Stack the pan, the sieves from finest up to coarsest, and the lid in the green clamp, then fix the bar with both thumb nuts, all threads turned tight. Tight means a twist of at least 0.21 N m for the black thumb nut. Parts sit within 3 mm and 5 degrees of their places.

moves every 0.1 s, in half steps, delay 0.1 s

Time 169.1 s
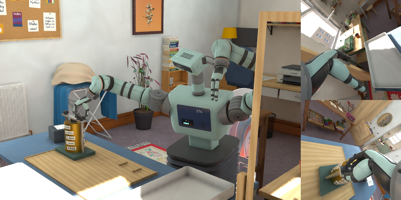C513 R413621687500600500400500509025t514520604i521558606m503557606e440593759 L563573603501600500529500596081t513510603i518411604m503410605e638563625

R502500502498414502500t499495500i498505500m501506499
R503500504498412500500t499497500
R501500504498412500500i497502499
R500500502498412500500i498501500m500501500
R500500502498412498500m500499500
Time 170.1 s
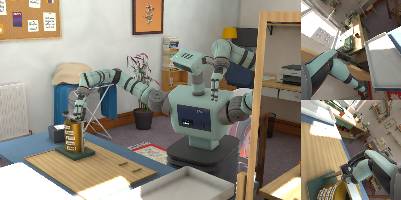C513 R413621687500600500471500404035t513515604i518563606m504563605e450586775 L563573603501600500529500596081t513510603i518411604m503410605e638563625

Rt500502500i500496499m500498500
Rt500508500i500493499m500492500
Rt500511500i500494500m500490500
Rt500504500i500496500m500495500
Rt500503499m500499499
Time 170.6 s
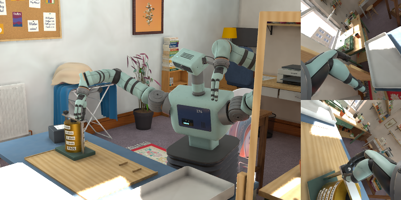C513 R413621687500600500471500404025t513520605i518558605m504557605e449586775 L563573603501600500529500596081t513510603i518411604m503410605e638563625

Rt501516495i499490497m500495497
Rt503528490i499483494m500491496
Rt504532486i499480492m500489496
Rt503531487
R504502501500512500500t503531486i499479492m501490496
R504502501500528500500
R502502502500560500500i500479492
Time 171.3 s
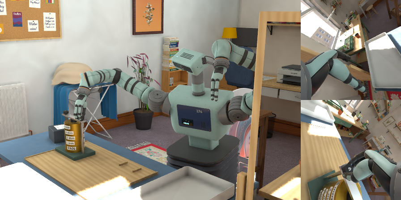C513 R413621687500600500464500407021t512523604i516557605m503555605e450586775 L563573603501600500529500596081t513510603i518411604m503410605e638563625

R502502502500590500500
R504502501500604500500
R502502502500604502500
R502500500498568502500
hold
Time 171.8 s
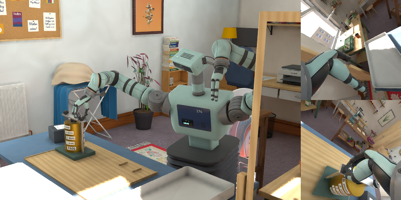C513 R413621687500600500407500462021t510523604i518556605m504556605e446589771 L563573603501600500529500596081t513510603i518411604m503410605e638563625

R503500504500504502500t508531487m500488496
hold
hold
R502502502500490500500t505525491i499483494m500491497
R502502502500480498500t502510498i500494499m500497499
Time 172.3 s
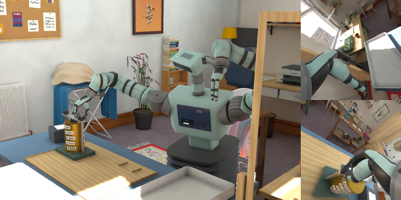C513 R413621687499600500406499466021t511523604i518556605m503555605e445590769 L563573603501600500529500596081t513510603i518411604m503410605e638563625

R502502502502472498500t499500500i500501500m500501500
R504502501500464500500t499499500i500501500m501502500
R504502501500450500500t499499500i500501500m501502500
R502502502500436500500t500498500i500502500m500502500
R502502502498430500500t500495500i500505500m500505500
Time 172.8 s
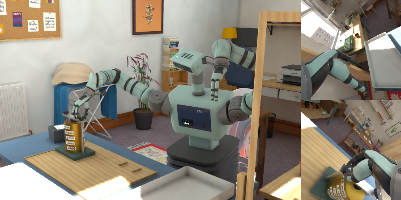C513 R413621687501600501425501434026t511520604i518559605m504558605e449586774 L563573603501600500529500596081t513510603i518411604m503410605e638563625

R503500504498434500500t501494500i500506500m500506500
R500500502500460500500t501496500i500504500m500504500
R500502502500486502500t501499500i500499500m500501500
Ri500498500
Rt501501500
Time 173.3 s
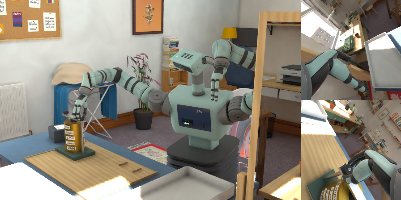C513 R413621687500600500455500411036t512515604i518563605m503563605e451585776 L563573603501600500529500596081t513510603i518411604m503410605e638563625

hold
hold
Rt500505500i500494500m500494500
Rt500511500i500490500m500489500
Rt501508499i500495499m500497499
Rt502518495i500490497m500496498
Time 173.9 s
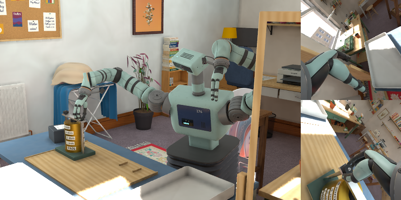C513 R413621687500600500455500411024t512520605i518557606m503556606e451585776 L563573603501600500529500596081t513510603i518411604m503410605e638563625

Rt503529488i499483493m500494496
Rt503531487i499481493m500492497
R502500500500506500500t503531487i499479492m501490497
R500500500500520500500m501490497
R500502502500546500500
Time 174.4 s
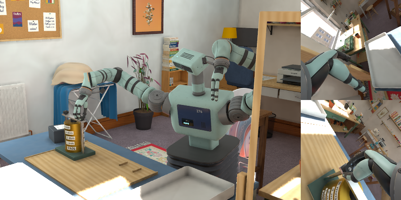C513 R413621687500600500451500413021t513522604i519556605m503556604e451585776 L563573603501600500529500596081t513510603i518411604m503410605e638563625

R502502502500580500500
R502502502500600500500
R502502502500608500500
R500502502500584502500
R500500502501540504500
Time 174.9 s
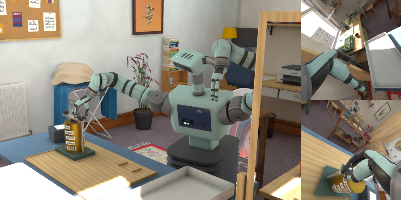C513 R413621686501600500403501474020t511523604i519555605m504557605e444590769 L563573603501600500529500596081t513510603i518411604m503410605e638563625

hold
hold
hold
R503500504500490500500t503516495i498490497m500495498
R503500504500480500500t500501500i500499500m500499500
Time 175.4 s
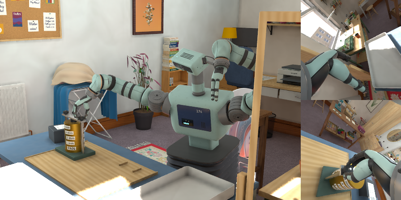C513 R413621686500600500401500483021t511523604i519555605m504556605e442594764 L563573603500600500529500596081t513510603i518411604m503410605e638563625

R503502504500472500500t500499500i500501500m500501500
R503502504500464500500t499499500i501501500m500502500
R503502504500448498500t499499500i500501500m500503500
R502502502500436500500t499498500i500502500m500503500
R500500502498430500500t500494500i499506500m500505500
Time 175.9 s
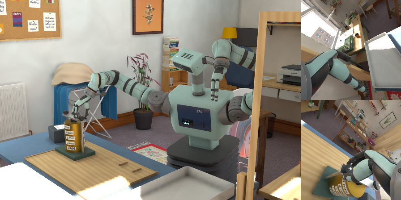C513 R413621687500600501414501448027t512520605i520558605m504559605e447588771 L563573603501600500529500596081t513510603i518411604m503410605e638563625

R500500502498434500500t501495500i499506500m500503500e513492518
R500500502498458500500t501497500i499503500
Rt501500500i499500500
hold
hold
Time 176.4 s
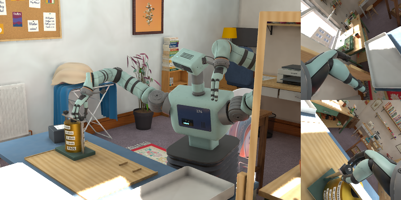C513 R413621686500600500440500420035t512515604i518563605m504563605e451585776 L563573603501600500529500596081t513510603i518411604m503410605e638563625

Rt500503500i500497500m500497500
R503502504t500509500i500492500m500492500
Rt500504500i500498500m500499500
Rt501514497i499491498m500496499
Rt503524491i499484494m500493497
Rt504532486i499479492m500490496
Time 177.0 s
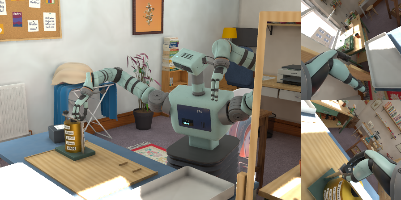C513 R413621687500600500440500420025t513521605i518558605m504559605e451585776 L563573603500600500529500596081t513510603i518411604m503410605e638563625

R500502502500502500500t503530487
R500500502500514500500t503530487i499480493m500490497
R500500502500532500500
R502502502500562500500
R502504502502592500500
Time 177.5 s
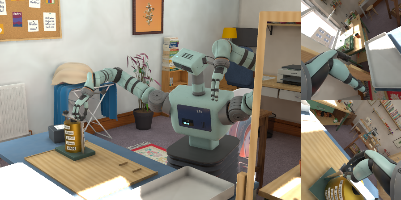C513 R413621687500600500431500428021t513523604i518556605m503557605e450585775 L563573603500600500529500596081t513510603i518411604m503410605e638563625

R502504502500606500500
R500502502500602502500
R500502502501562504500
hold
hold
